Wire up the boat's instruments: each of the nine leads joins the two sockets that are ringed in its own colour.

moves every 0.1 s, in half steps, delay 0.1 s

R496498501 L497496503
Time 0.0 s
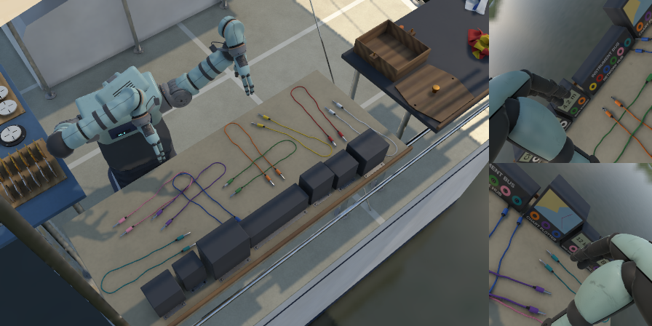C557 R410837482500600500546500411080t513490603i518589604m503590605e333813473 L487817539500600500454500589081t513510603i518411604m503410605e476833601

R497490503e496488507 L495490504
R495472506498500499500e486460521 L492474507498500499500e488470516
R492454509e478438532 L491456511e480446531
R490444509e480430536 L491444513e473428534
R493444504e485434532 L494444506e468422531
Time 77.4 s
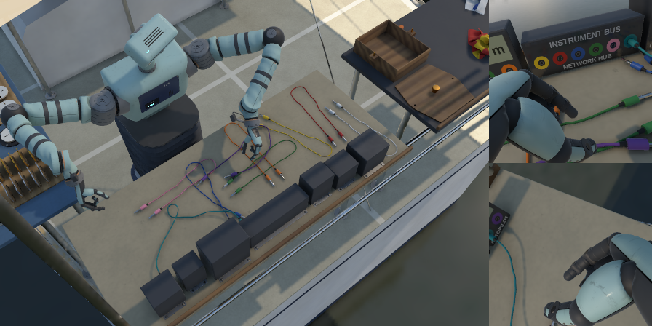C557 R365853437586550495456571445018t513518605i513561605m505537562e284815506 L490888507457581460432500573018t513482604i513439606m506463563e517823605

L485526477491534511500
L485528477491534513500
L483530478491534513500
L484528482493532511500
L491516492496520507500
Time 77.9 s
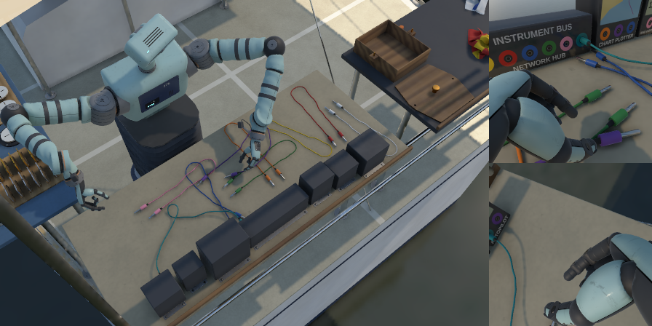C557 R365853437586550495456571445018t513518605i513561605m505537562e284815506 L485897500437572472460500591018t513482604i513439606m506463563e518826596

hold
L499496502
hold
hold
hold
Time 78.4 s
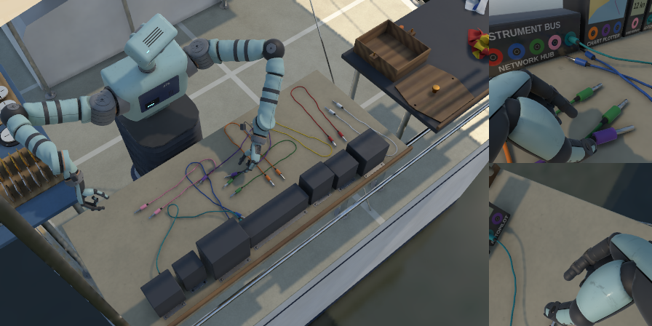C557 R365853438586550495456571445018t513518605i513561605m505537562e284815506 L484898499434570475465500594018t513482604i513439606m506463563e517826591

L484512496501502498500t500495500i500506500
L471524494503502495500
L473524494501502496500i500506499
L480518496t500496500i500505499
L484516496i500503500
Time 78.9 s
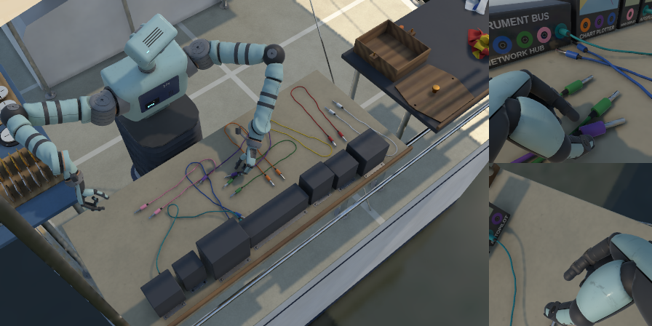C557 R365853437586550495456571445018t513518605i513561605m505537562e284815506 L479903498435573477466500594010t513477604i513445605m506463563e518831589

L487512498t500497500
L492506500i500501500
Lt500494498i501506498m500500498
Lt500490497i501510497m500500497
hold
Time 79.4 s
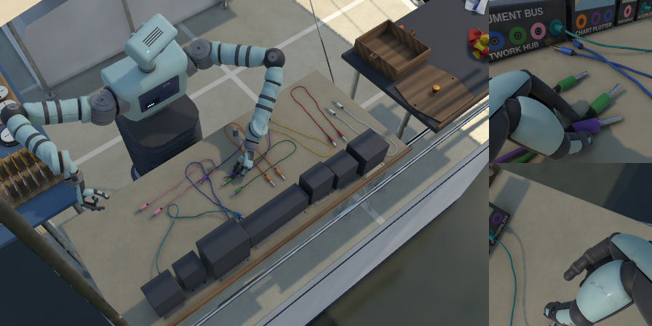C557 R365853437586550495456571445018t513518605i513561605m505537562e284815506 L477905497435572477466500594004t513473604i514450605m506463562e518835588

L499500502m500500497
Lm500500497
Lt501492498
Lm500500497
hold
hold
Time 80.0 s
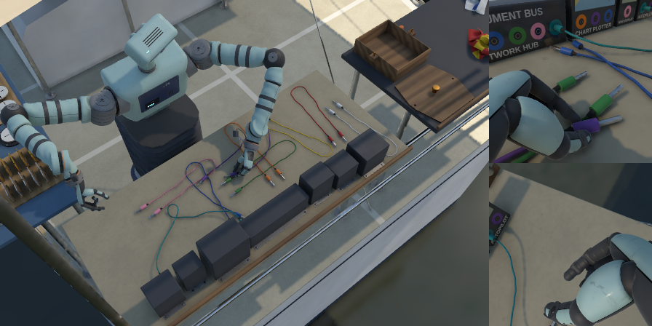C557 R365853437586550495456571445018t513518605i513561605m505537562e284815506 L477905497435572476466501594003t513472604i513450605m506463557e518836588

L499486502502500499500t501491497i502509497m500500498
L499468502
L499444502
L499432502i501509497m500499498
L499452502
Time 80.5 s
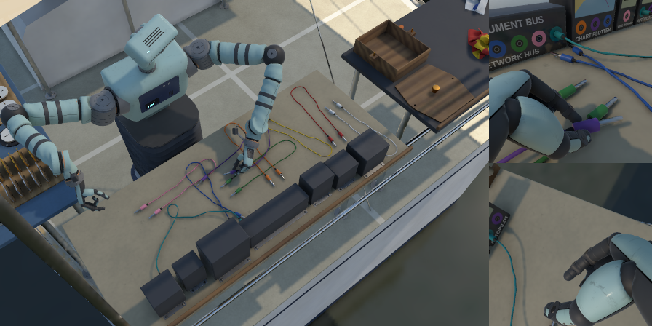C557 R365853437586550495456571445018t513518605i513561605m505537562e284815506 L477899497435573477466500594002t513472604i514450605m506463554e517829588

hold
hold
L501498502
B501499500
B506493500
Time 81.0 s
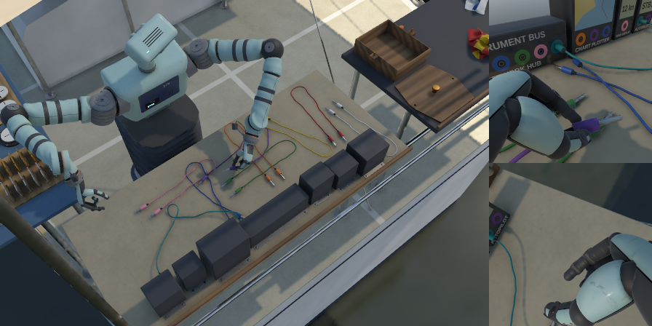C557 R365853437586550495456571445018t513518605i513561605m505537562e284815506 L477893497435573477466500594003t513472604i514450605m506462553e516822588

B516481500
B525470500
B530465500
B529465500
B524472500
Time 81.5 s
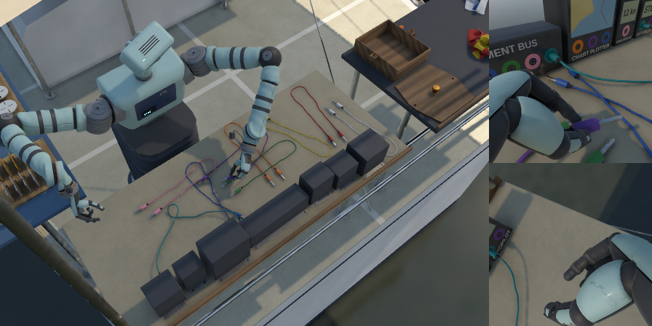C557 R361853423586550495456571445018t513518605i513561605m505537562e281815491 L474893482435573477466500594003t513472604i514450605m506462553e512822573

B513484500
hold
hold
hold
hold
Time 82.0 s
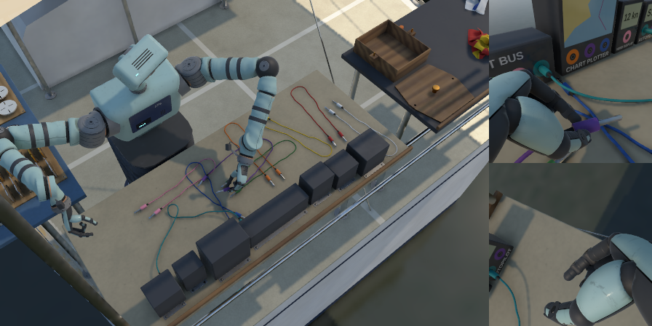C557 R359852414586550495456571445018t513518605i513561605m505537562e278815482 L471893473435573477466500594003t513472604i514450605m506462553e510822565

hold
Lt500492498
hold
hold
hold
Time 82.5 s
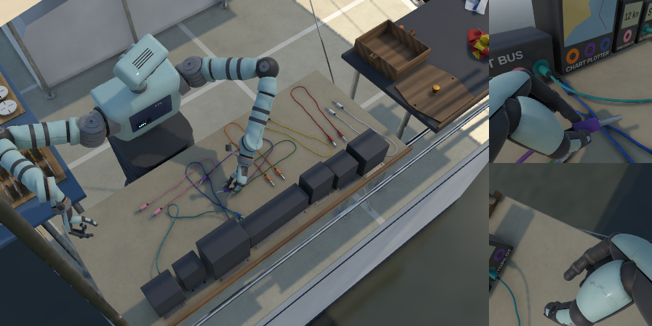C557 R359853412586550495456571445018t513518605i513561605m505537562e279815481 L471893472435573477466500594003t513472604i514451605m506462553e510822563

hold
hold
L495492497507486504500
L492486494514472506500
L488486493515468508500
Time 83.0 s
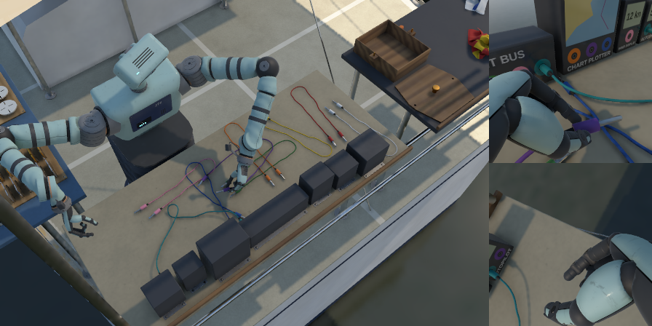C557 R359853413586550495456571445018t513518605i513561605m505537562e279815481 L471893472435573476462497593003t513472604i514451605m506462553e510822564

L486486490516468510500
L484488488516466510500
L481488487514466510500
L481490487512468513500
L481490487512468513500e489498466
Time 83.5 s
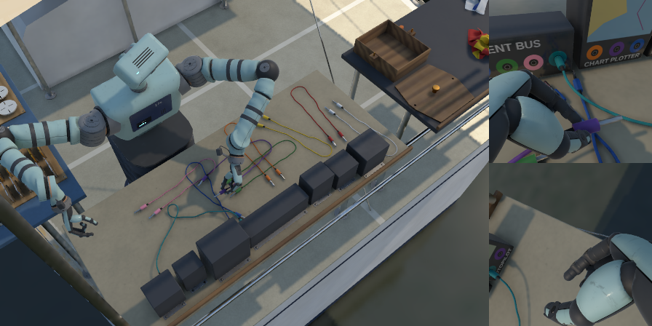C557 R359853413586550495456571445018t513518605i513561605m505537562e279815481 L467890468438571467437480575003t513472604i514451605m506462553e510825561

L479490486512468513500e489496464
L476492484511468515500e489500464
L476496484509468516500e486502460
L476494482509468516500e486502462
L478496482509466516500
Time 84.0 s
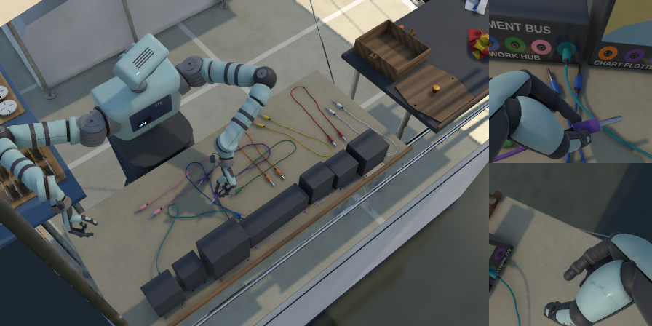C557 R359853413586550495456571445018t513518605i513561605m505537562e279815481 L461888463440567456421462549003t513472604i514451605m506462553e507824552

L478498482507466517500
L477498480505468517500
L477500480503468518500
L477502480503468518500
L479502479501468518500
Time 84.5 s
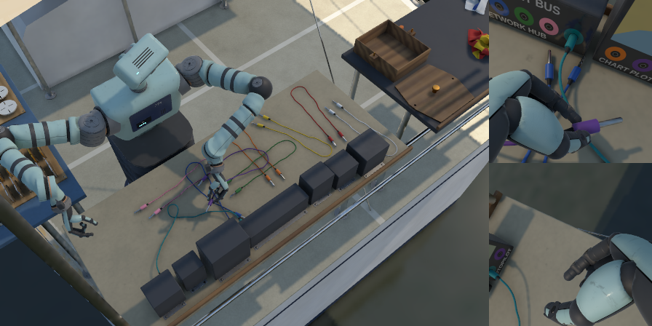C557 R359853413586550495456571445018t513518605i513561605m505537562e279815481 L455888456446561442418446520003t512472604i514451605m506462553e503827541

L481504479501468518500
L481504479500468519500
L483506478500468519500
L484506476497466518500
L486508475495466518500
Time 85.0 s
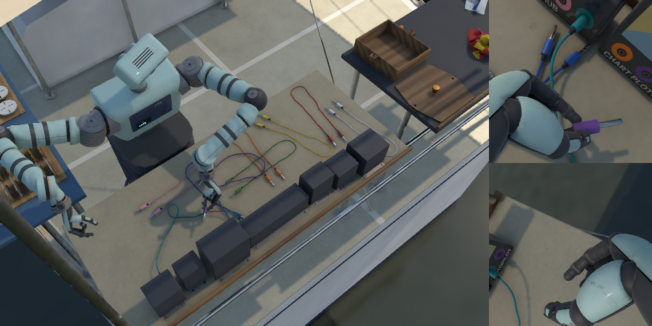C557 R359853413586550495456571445018t513518605i513561605m505537562e279815481 L450890449456553427427432495003t512472604i514451605m506462553e498833533

L489510476495468518500
L492512475495468518500
L494512475493468517500
L496514474491468517500
L500516473491468517500
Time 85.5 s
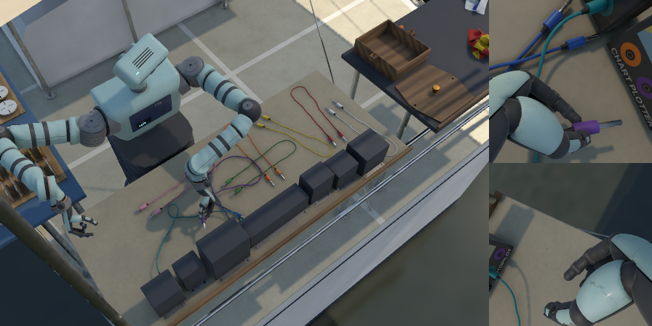C557 R359853413586550495456571445018t513518605i513561605m505537562e279815481 L448893441473543414444420478003t512472604i514451605m506462553e492841526

L504518474490468516500t502491497
L506516473490470514500
L513508475492480509500
L518500478
L513498488
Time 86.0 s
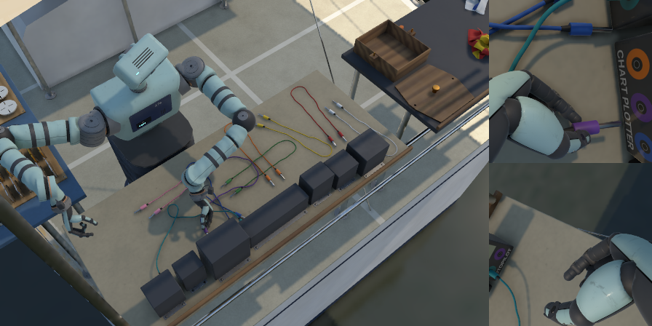C557 R359853413586550495456571445018t513518605i513561605m505537562e279815481 L450898432492533406462412472003t512472604i514451605m506462553e487849521

hold
hold
hold
L505494503
L511494503
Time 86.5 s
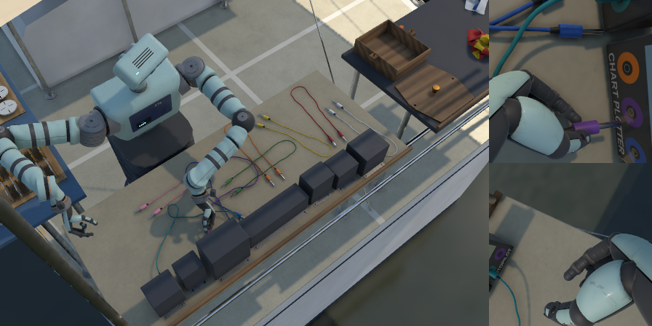C557 R359853413586550495456571445018t513518605i513561605m505537562e279815481 L451898430493533406463412472003t512472604i514451605m506462553e487849521

L516494504
L516496504
L512496498
L509496495
L506496492
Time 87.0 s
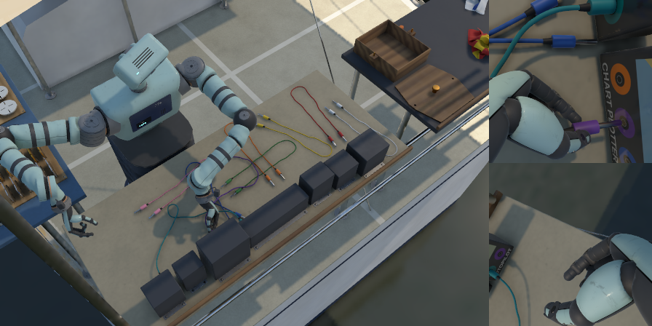C557 R359853413586550495456571445018t513518605i513561605m505537562e279815481 L455897430493533406463412472003t513472604i514451605m506462553e488849522

L506496492500500500500
L505496496
hold
hold
L496496499500486500500t502488496i502511496
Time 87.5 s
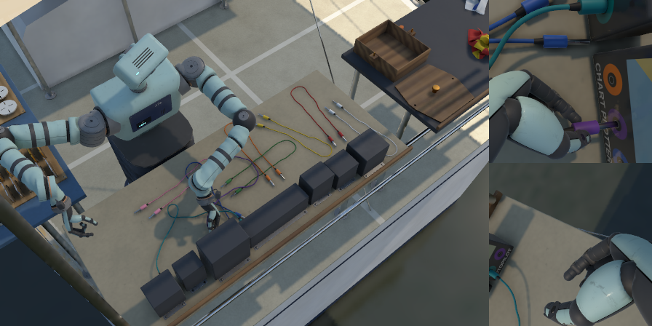C557 R359853413586550495456571445018t513518605i513561605m505537562e279815481 L456897428493533406463412472003t513472604i514451605m506462553e487849522

L489494493502474501500t503480492i503518492m500500501e466482471
L495496489502480501500t503476489i504522489e468478472
L503496489500490500500i503523489e481486485
L511494488t502484494i501517493m500500499
L511496488t503488496i502514495
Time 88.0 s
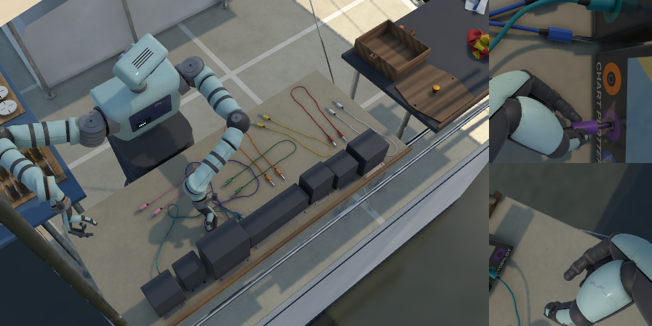C557 R359853413586550495456571445018t513518605i513561605m505537562e279815481 L456897425506534406467412466001t512470603i514451605m506462553e482846517

L508498491t503485494i503517493
Lt504482493i504519492
Lt504480491i504522490
Lt505478490i505524488
Lt504483493i504518492
Lt501494498i501506498
Lt500501500i500499500
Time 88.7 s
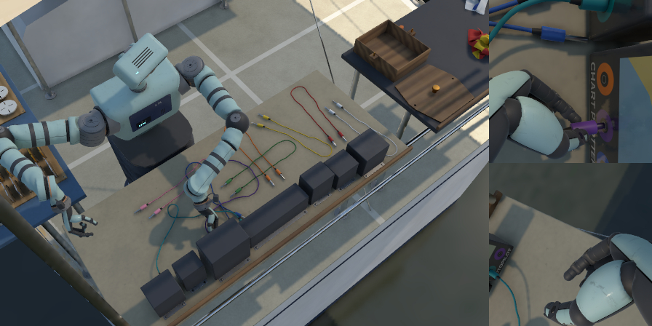C557 R359853413586550495456571445018t513518605i513561605m505537562e279815481 L457897424506534406468412466001t511470603i513451605m506462552e481846517

Lt500501500i500499500
Lt501502500i500498500
Lt501502500i500498500
Lt501503500i500498500
L499496504t500502500
Lt500502500i500499500m500501503
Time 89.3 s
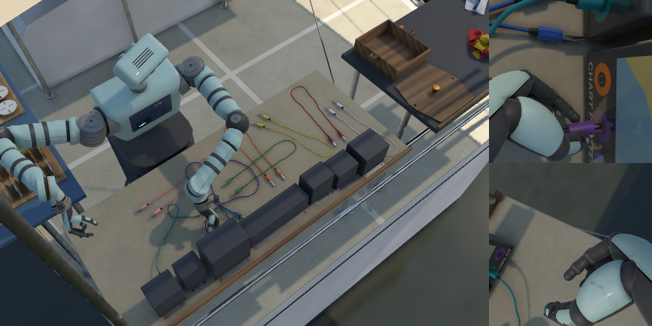C557 R359853413586550495456571445018t513518605i513561605m505537562e279815481 L457897423506534406467412466006t512473603i513447605m506462552e481846516

L493498511500508500500t501502501i500499500m500501506
L486500517498516501500t501502501i500499500m500501507
L483500520498518499500t501502501i500499500m499500506
L485500519499516498500m499500504
L491498513500510500500
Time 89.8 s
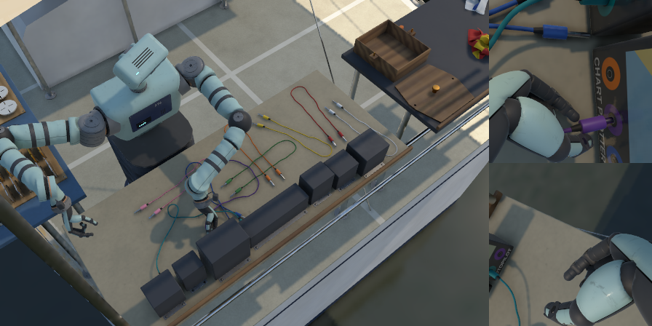C557 R359853413586550495456571445018t513518605i513561605m505537562e279815481 L454898426497533406464412470009t512476604i513445605m506464559e484846519

Lm500500502
L499498502500502500500
Lt500497500i500502500
L501496504t500495500i500504500
Lt500495500
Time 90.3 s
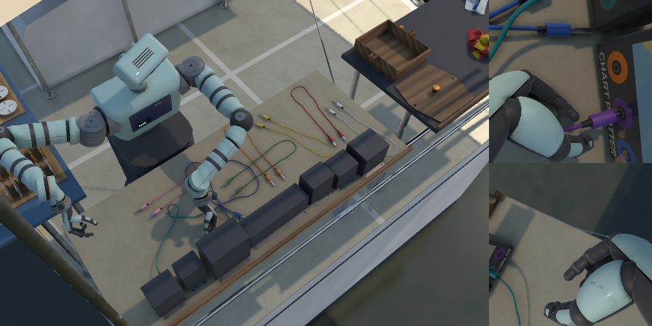C557 R359853413586550495456571445018t513518605i513561605m505537562e279815481 L453898427492533406462412472010t513476604i513445605m505464562e485846520

Lt500495500i500504500
Lt500495500i500504500
Lt500496500i500504500
Lt500495500i500505500
Lt500495500i501505500
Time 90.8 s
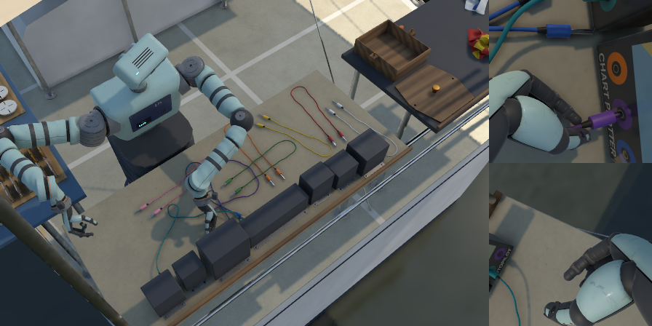C557 R359853413586550495456571445018t513518605i513561605m505537562e279815481 L453898427492533406462412472000t513469605i513451605m505464562e485846520

Lt500495500i501505500
Lt500495499i501505499
Lt500491497i501509497m500500498
Lt501489496i502511496m500500497
hold
Lm500500497
Lt501488496i502512496m500500497
